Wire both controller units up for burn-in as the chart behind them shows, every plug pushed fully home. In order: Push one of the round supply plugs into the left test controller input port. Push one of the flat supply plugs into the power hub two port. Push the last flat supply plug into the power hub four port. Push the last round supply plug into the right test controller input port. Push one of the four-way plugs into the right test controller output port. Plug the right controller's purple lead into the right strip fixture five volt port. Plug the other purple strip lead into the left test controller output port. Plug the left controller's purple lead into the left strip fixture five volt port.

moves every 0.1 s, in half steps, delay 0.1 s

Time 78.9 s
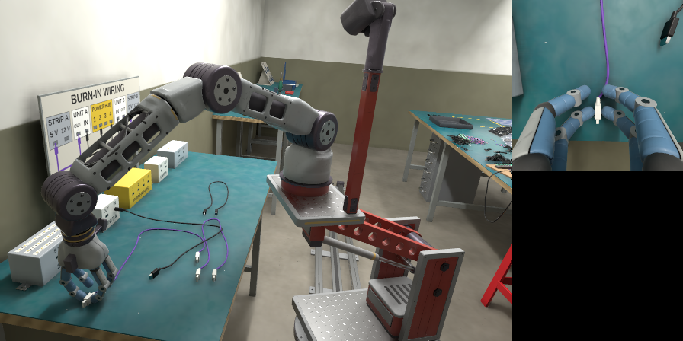C520 R419637422502598517599500487021t519481645i518517646m482515646r482486646e477528469

Rt500501500m500501500r500498500
R500498500t500502500i500499500r500501500
Rt500502500i500499500r500501500
R500496500
R500488500t500501500i500499500
R500478500t500501500i500499500
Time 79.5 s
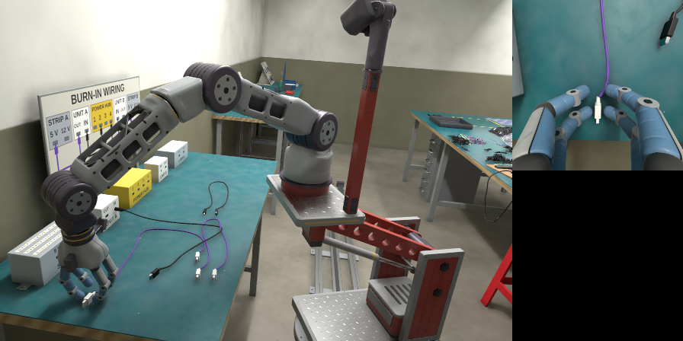C520 R419636422502598517599500487022t519481646i518519647m482517646r482483647e477528469

R500472500i500499500
R504470504i500499500
R516472522498504500500t500501501i500498500
R534476542498508500500
R554486564498512500500i500499500
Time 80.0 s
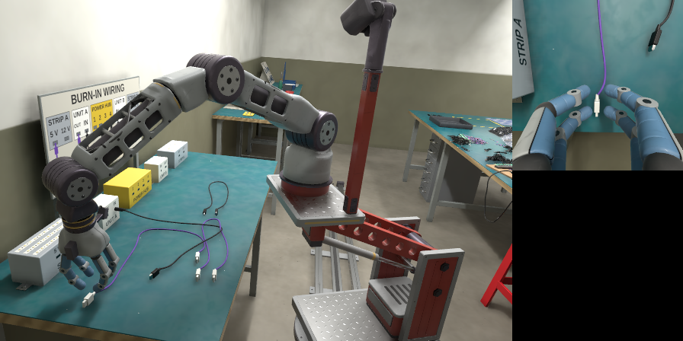C520 R421629423502599517599500486019t519482646i518518647m482517646r482483647e479521471

R567494577496514500500
R572500586496514500500
R572504586496514500500
R572508586496514500500
R570508585498514500500
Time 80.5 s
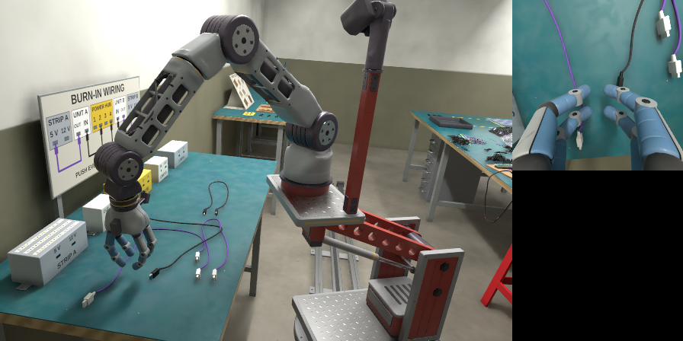C520 R437628444503599513597500474017t519483647i518517647m482517646r482483647e486500482

R567508579498514500500
R559506570498514500500
R547504555498510500500
R532502537498506500500
R516502520
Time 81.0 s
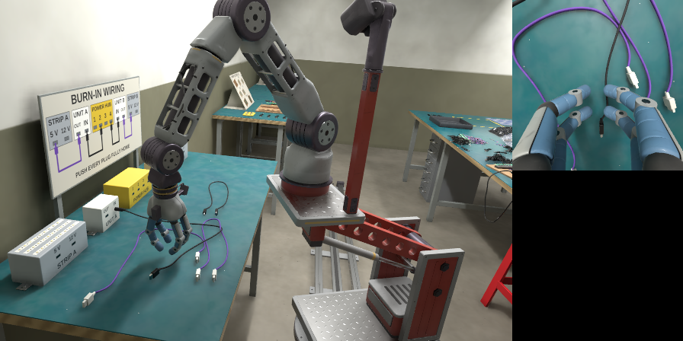C520 R454630463504599509593500462017t519483647i518517647m482517646r482483647e492488491

hold
hold
hold
R485504486500500498500
R471506473500500496500
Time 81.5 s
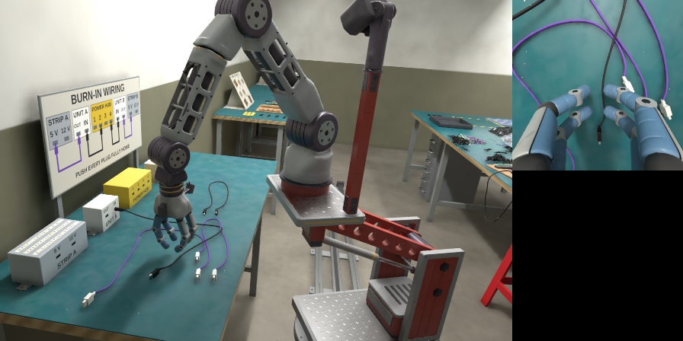C520 R456630466504599509592500461017t519483647i518517647m482517646r482483647e492487492

R461510466501500494500
R457510464499500494500
R456512461499500494500
R457512464499500494500
R467516471
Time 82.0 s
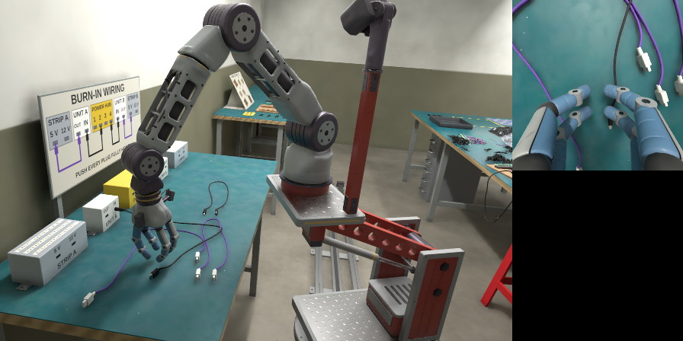C520 R445633456510599509592494461017t519483647i518517647m482517646r482483647e486495488

R478516482500500498500
R491512489500500498500
R501508494
R511502495498500498500
R515498495497500494500
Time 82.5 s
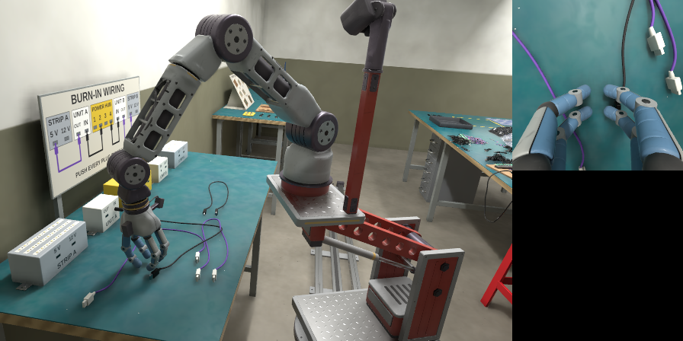C520 R442636452512599509592492461017t519483647i518517647m482517646r482483647e482501485

R513496495495500489500
R513498495494500483500
R515502493492500481500
R515506493492500481500
R515506493494500483500
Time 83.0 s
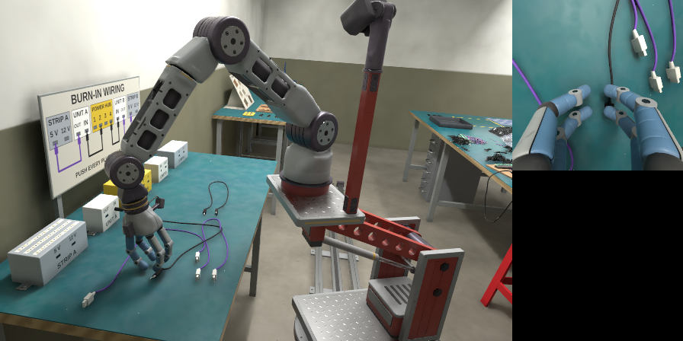C520 R446635450525597503590478462017t519483647i518517647m482517646r482484647e480503486

R517506494495500487500
R521502492497500494500
R525502490
R523502492501500508500
R519502494502502518500
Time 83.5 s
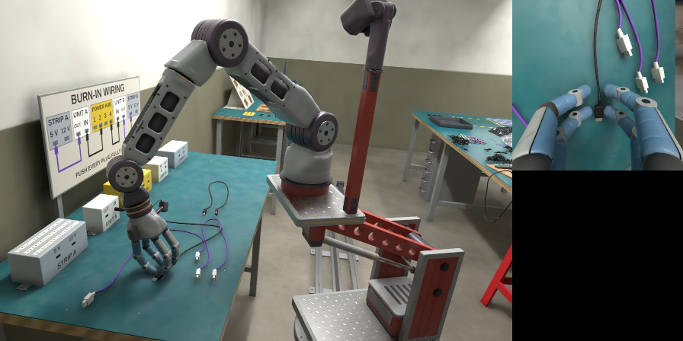C520 R452637448531595500588471463017t519483647i518517647m482517646r482484647e479504485

R515504495502502524500
R508510499501502528500
R506514499501500530500
R506516499501500530500
R504512498502500518500r500498501
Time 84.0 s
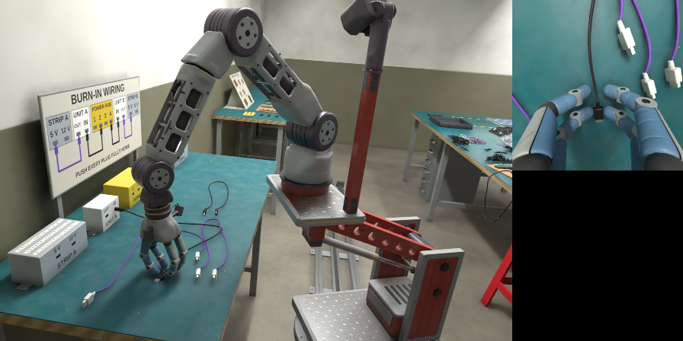C520 R453638447507600501592494461017t519484647i518517647m482517646r482486646e487498483

R502510498r500497501
R500510498500500500500m500500501r500497501
Rt499500500r500496502
hold
Rt499502500i500499500m500500501r500499501
Rt500505500i500495500m500497501r500503501
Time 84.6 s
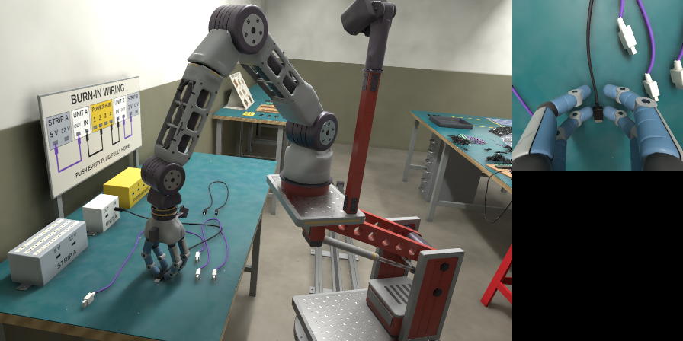C520 R454638447501600501592500461017t518483647i518516647m482516646r482484646e490496482

Rt500505500m500496501r500504501
Rt500506500i500495500m500501501r500499501
Rt500505500i500495500m500501500r500499500
Rt500505500i500495500
Rt500505500i500495500
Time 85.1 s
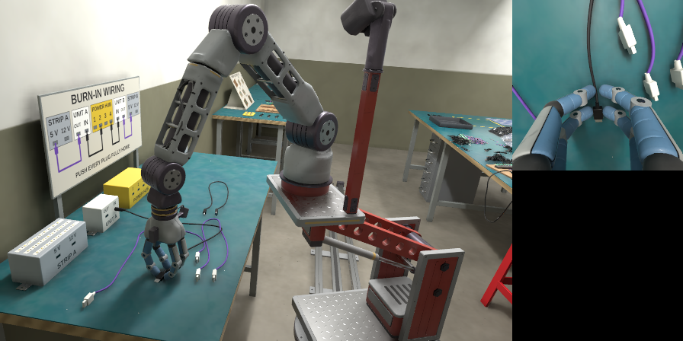C520 R454638447501600501592499461004t518490647i518510647m482515646r482485646e490496482

Rt500506500i500495500
Rt500506500i500495500
Rt500507499i500494499
Rt500503499i500497499m500498500r500501500
Rt500515493i500481490m500482493r500518493
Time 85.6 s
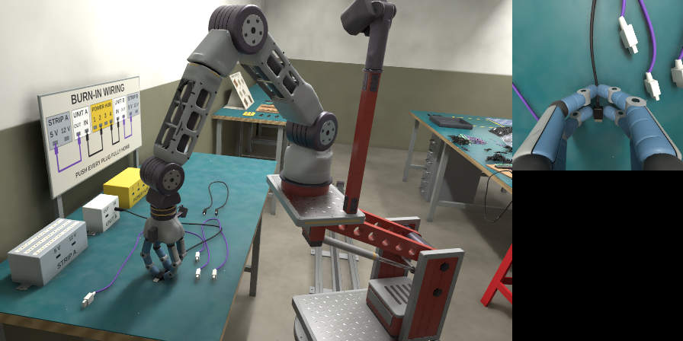C520 R453638447501600502592500461000t518494648i518506648m482516647r482484646e490496482

Rt500525484i500466477m500467482r500533482
Rt500532478i500458466m500459472r500541472
Ri500459467m500460473r500540473
R502510502t500530479m500461474r500539474
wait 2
R502482504
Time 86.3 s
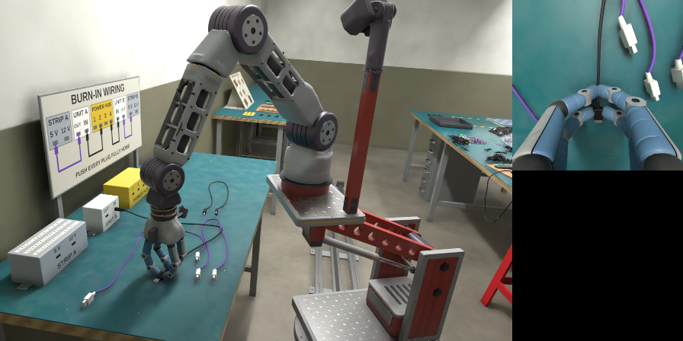C520 R453639447501600502592500461000t518496646i518505646m482513645r482488645e490496482

R499454512500504500500
R492428537498516500500
R488424565496530502500
R483440593496540502500
R479466608498546502500
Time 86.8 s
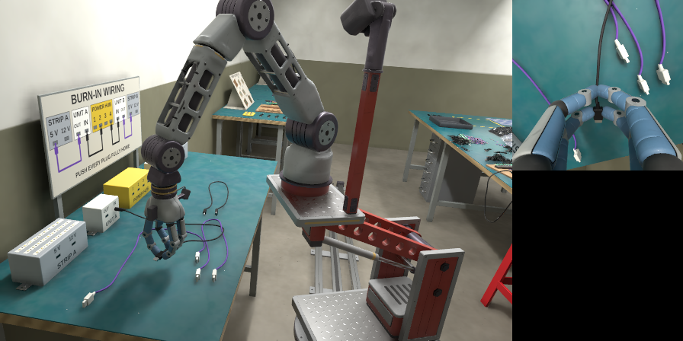C520 R452625455501600500587499451000t518496646i518505647m482513645r482488645e494486492

R476486616498546502500
R476494616498546504500
R476500616500546504500
R477500614500546504500
R475500614500546504500
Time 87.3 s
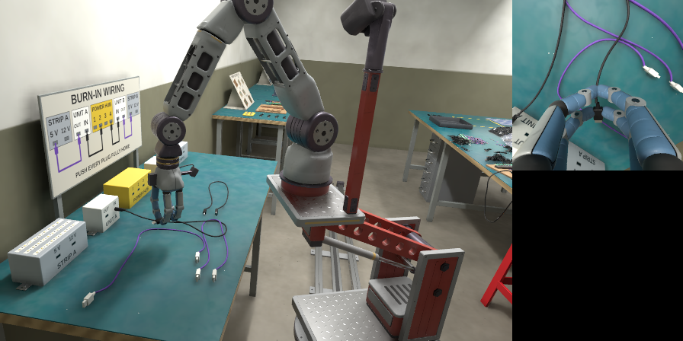C520 R446621485498600497559499419000t518496646i518505647m482513645r482488645e493478510

R475500614500546504500
R475500614499544506500
R473500614501544506500
R471502614502546504500
R471506612502546504500
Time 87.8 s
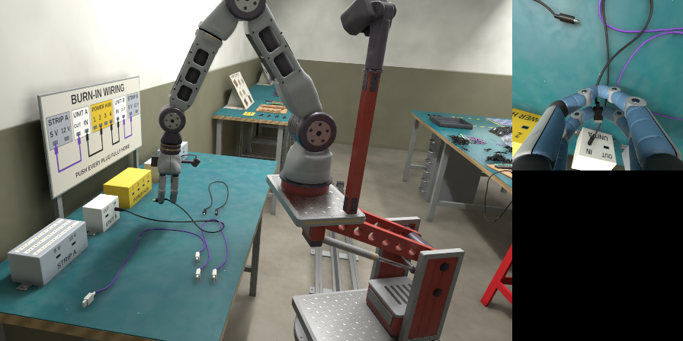C520 R439621517492600498520500402000t518496646i518505647m482513645r482488645e491476527

R471520608502540504500
R468534599502534504500
R456536576502524502500
R445528551502514502500
R447518527502506502500
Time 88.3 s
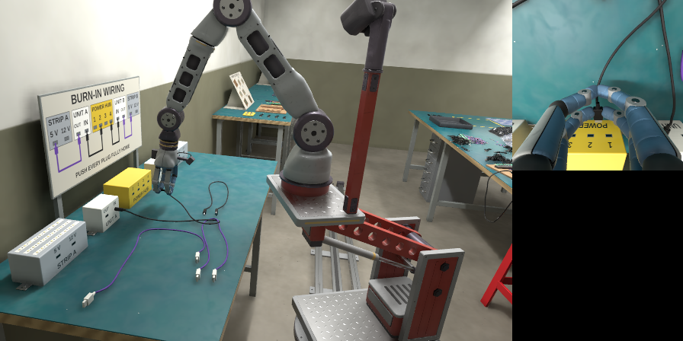C520 R429627544490599501485500401000t518496646i518505647m482513645r482488645e483482541

R461508512
R478502502
hold
hold
hold
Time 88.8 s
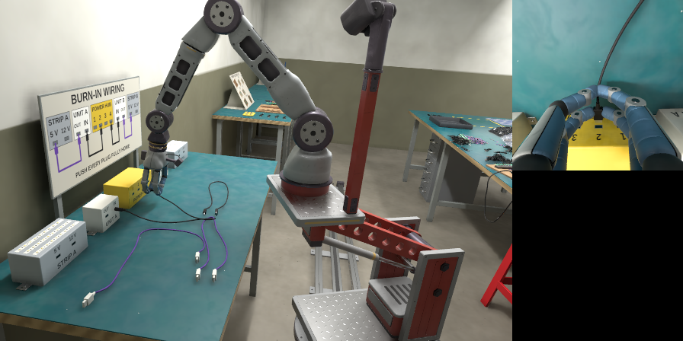C520 R421629547489599502483500402000t518496646i518505647m482513645r482488645e477486543

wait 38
R498500502
R492502503502500502500
R486506503506500505500
R486506503
R490502503
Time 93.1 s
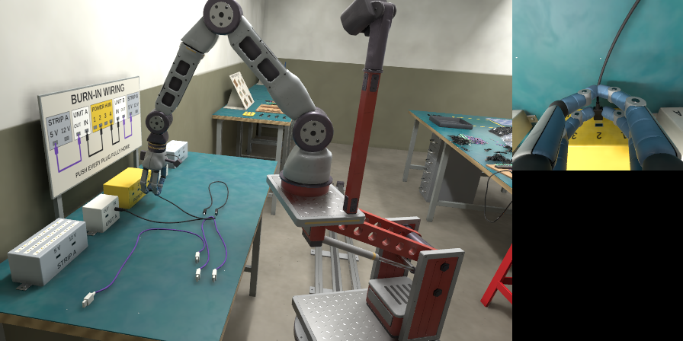C520 R419630548487599504483502402000t518496646i518505647m482513645r482488645e477487543

R492498503
R490498501
R490500501
R490500501
hold
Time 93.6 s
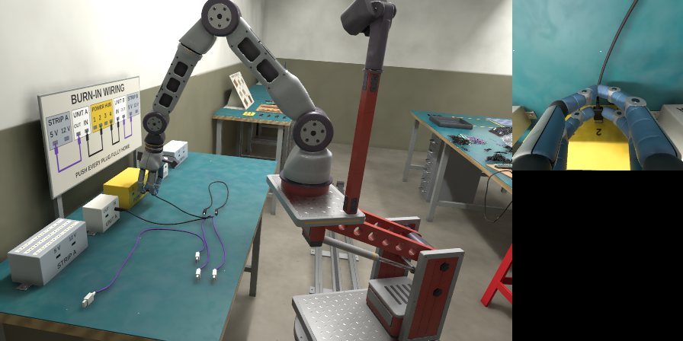C520 R417630548487599505483503402000t518496646i518505647m482513645r482488645e476488543

hold
R494500501
R490500501
R486500503
R484500502
R481498504
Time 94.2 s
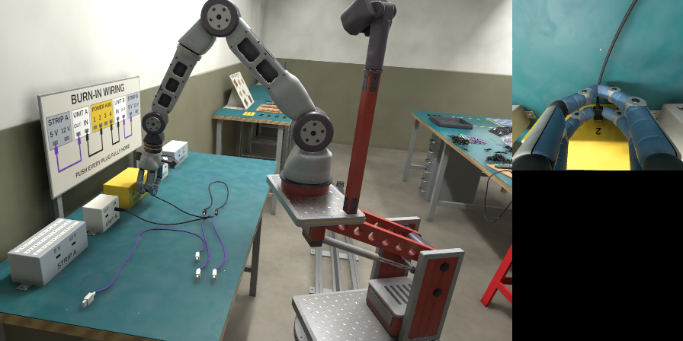C520 R416630548487599505483503402000t518496646i518505647m482513645r482488645e475488543

R480498504
R484500502
R484500502
hold
hold
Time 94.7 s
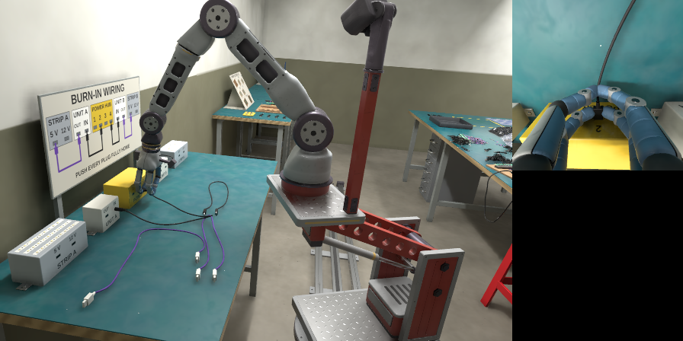C520 R415630549488599505483503402000t518496646i518505647m482513645r482488645e475489543

R496498502
R506498499
R506500499
hold
hold
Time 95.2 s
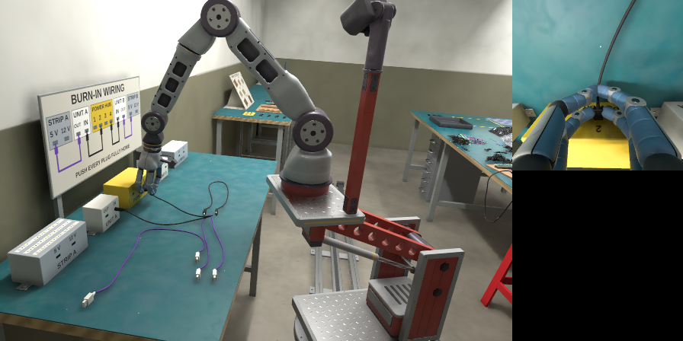C520 R415630549487599505483503402000t518496646i518505647m482513645r482488645e475488543

Rt500526482i500462472m500464477r500535478
R502500500t500511492i500480487m500478490r500521490
Rt500493499i500504498m500498499r500501499
Rt500486500i500514500m500505501r500494501
R502498500t500488501m500506501r500493501
R502496500r500494501
R502488500r500497501
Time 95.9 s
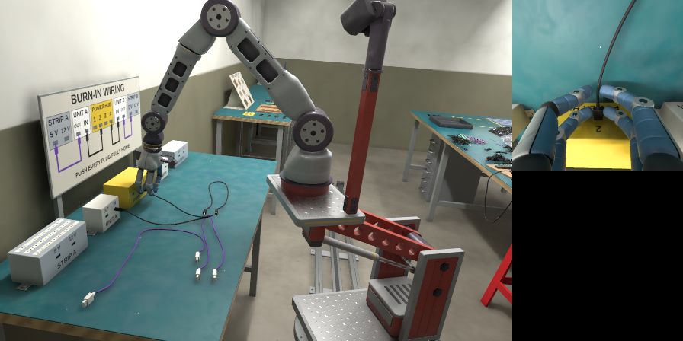C520 R415630548487599505483503402015t518484646i518514646m482517646r482483646e475488543

R504480500m500501500r500500501
R508472499m500499500r500501500
R512470497m500499500
R514474497
R512482497
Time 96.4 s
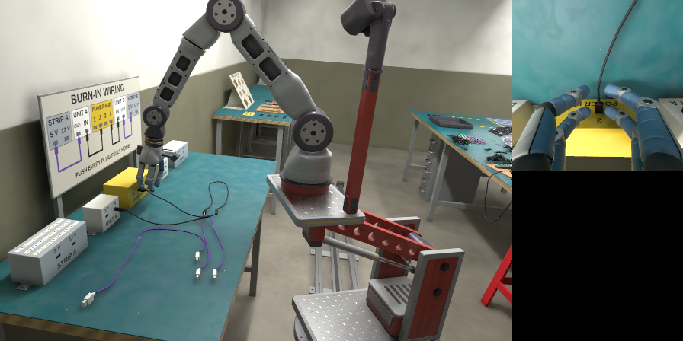C520 R417625548487599505483503402021t518481647i518519646m482519647r482481647e480484543

R506490499
hold
hold
hold
R502488500
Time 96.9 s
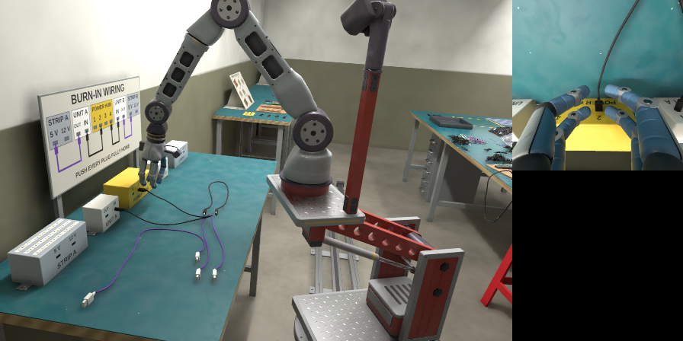C520 R419621548487599505483503402021t518481647i518519646m482519647r482481647e482482542

R502476500
R504468498
R506470499
R506480499
R502494500
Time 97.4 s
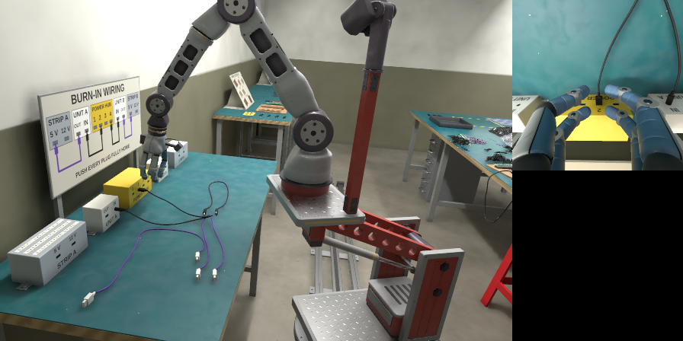C520 R420615548487599505483502402021t518481647i518519646m482519647r482481647e487479542

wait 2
B500499500
B497493500
B493483500
B488470500
B483458500
